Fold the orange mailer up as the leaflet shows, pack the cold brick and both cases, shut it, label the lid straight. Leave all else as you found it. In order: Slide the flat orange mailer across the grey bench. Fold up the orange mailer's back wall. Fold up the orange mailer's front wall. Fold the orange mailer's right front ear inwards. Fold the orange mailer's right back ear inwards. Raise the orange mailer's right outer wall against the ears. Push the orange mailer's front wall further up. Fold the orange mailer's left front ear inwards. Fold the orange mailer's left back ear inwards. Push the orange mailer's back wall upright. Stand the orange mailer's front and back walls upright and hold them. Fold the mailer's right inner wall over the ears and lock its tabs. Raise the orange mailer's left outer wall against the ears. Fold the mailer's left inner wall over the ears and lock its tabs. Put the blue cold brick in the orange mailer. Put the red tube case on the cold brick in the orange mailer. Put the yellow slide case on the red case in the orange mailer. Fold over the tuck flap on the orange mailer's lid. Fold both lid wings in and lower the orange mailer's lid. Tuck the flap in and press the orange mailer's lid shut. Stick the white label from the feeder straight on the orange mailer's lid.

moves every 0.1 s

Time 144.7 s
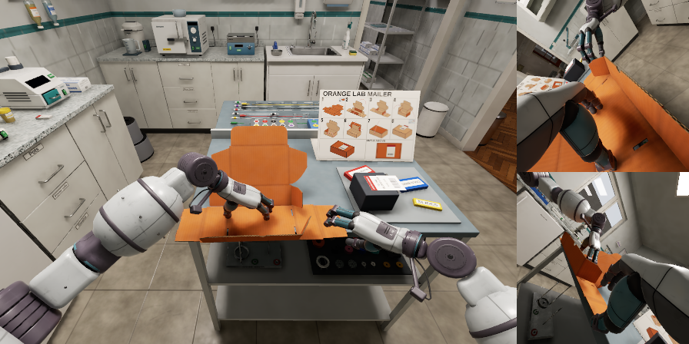C538 R561640360467574559426441532068t521514653i530602654m506602654e638627219 L491647382502597525400502499103t517505653i528380654m506382654e390617291 E500538

R503520485526491478500 Lt504496501i501502501
R503522486526492478500 Lm500499500
R503524486526492477500 Lt504497501
R503523488526493478500
R501523491524495479500
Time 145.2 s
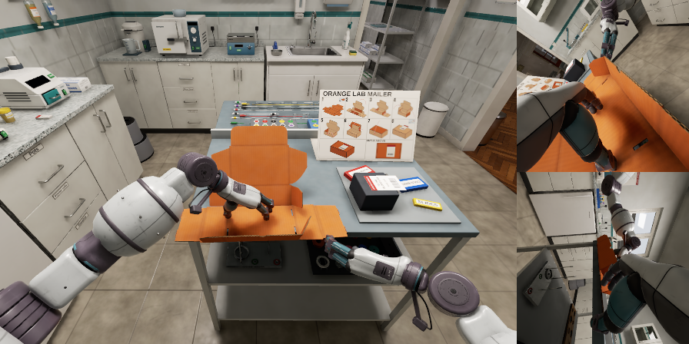C538 R563650353482548586405468498068t521514653i530603654m506602654e630633203 L491647382502597525400503499104t517505653i528381655m506381655e390617291 E500538

R499523496521499482500 Lt504496501
R497521501519502485500 Lt504495501m500501500
R497518508515503487500
R497513515512503489500
R498506520507502491500 Lt504496501
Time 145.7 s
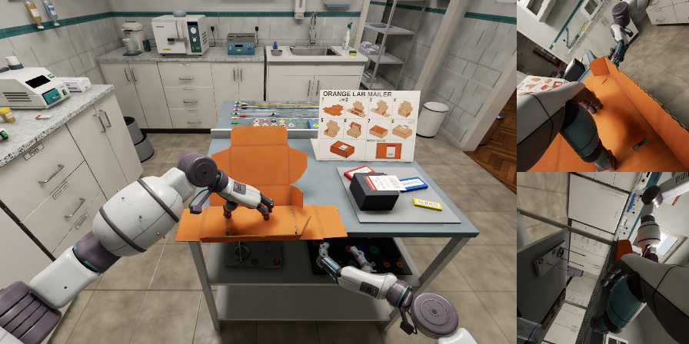C538 R562658357494524597400494495069t521514653i530603654m506602654e616642197 L491647382502597525400502499103t517505653i528380655m506382654e390617291 E500538

R499501524503501493500 Lt504497501m500499500
R502489521498500496500
R503481514492498499500 Li501501500
R504472510488496500500 Lt504497501
R503468510485494502500
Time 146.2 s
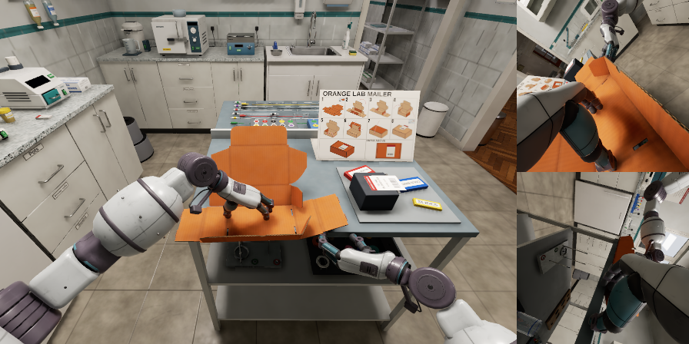C538 R563649363492534594400499492068t526514653i530603654m506603654e625638208 L490647382502597525400502499104t517505653i528381655m506381655e390617291 E500538

R499465515483492503500
R495466518482490504500t497499500 Li502501500
R490469518482489506500 Lt504497501
R484471517483488508500
R478475517484488509500m499501500
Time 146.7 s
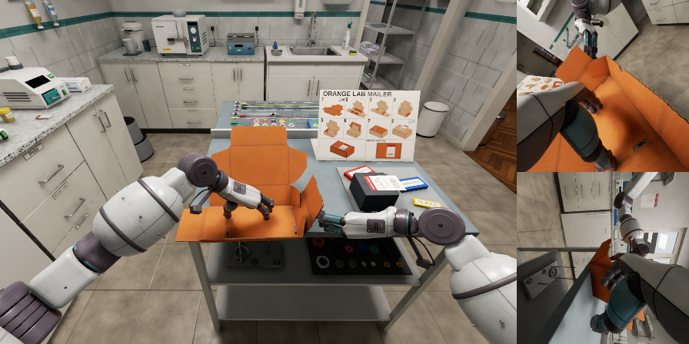C538 R558633370472558577404485476069t521513653i530603654m506602654e635628233 L491647382502597525400502499104t518505653i528380654m506381654e390617291 E500538

R474480516486489509500
R470487515489490508500t501500500
R469492513491491508500
R470497511492491508500
R473502510493492508500 Lt504498501
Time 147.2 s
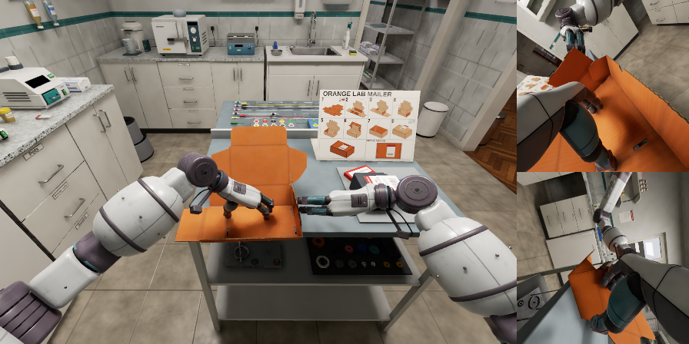C538 R542628376450564559413465464069t522513653i530602654m505602654e627629254 L491647382502597525400502499104t518505653i528380654m506381654e390617291 E500538

R475506509494493508500
R478508508495493508500
R484508506497495506500 Lt504497501
Ri500506501 Lt504496501
R497503503499500500500i500508501 L498512501
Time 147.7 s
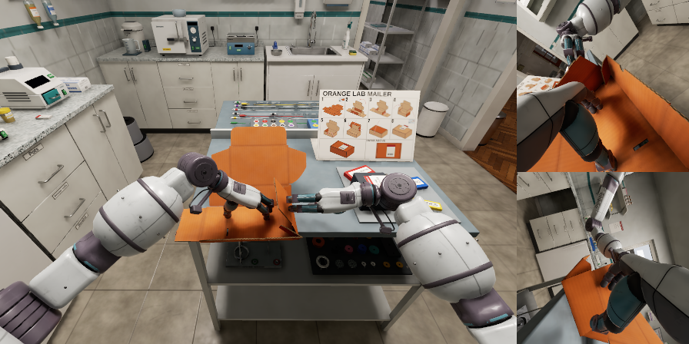C538 R534630377439562550421455459067t522513653i530598654m505603654e618632262 L490647382502597525400502499104t517505653i528381654m506381654e390617291 E500538

hold
R498503502i500508500
Ri500508500
Ri500508500
hold
